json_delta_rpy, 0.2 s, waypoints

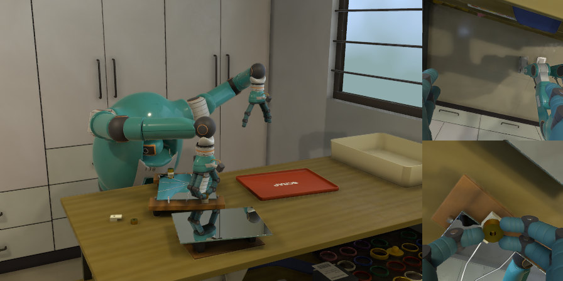R 656 -141 65, 1 -1 -100, 17 -99 1, 15, tips 0 -18 129, 12 16 131, -12 14 130. L 269 450 171, -1 0 -100, 0 -100 0, 126, tips 0 75 145, 12 -74 147, -12 -74 147. Base. Camera 1816 -1011 640, -76 59 -26, 61 79 0

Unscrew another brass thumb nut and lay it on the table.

{"right": {"position": {"x": 1.2, "y": -0.7, "z": -1.0}, "rotation": {"roll": 0.0, "pitch": 0.0, "yaw": 27.5}, "grip": 0.01, "thumb": {"thumb_x": 0.0, "thumb_y": 7.0, "thumb_z": -3.0}, "index": {"index_x": 0.0, "index_y": -8.8, "index_z": -4.2}, "middle": {"middle_x": 0.0, "middle_y": -6.0, "middle_z": -3.0}}, "left": {"position": {"x": 0.2, "y": -0.4, "z": 0.2}}, "base": {"forward": 0.1, "left": 0.0, "turn_left": 0.0}}
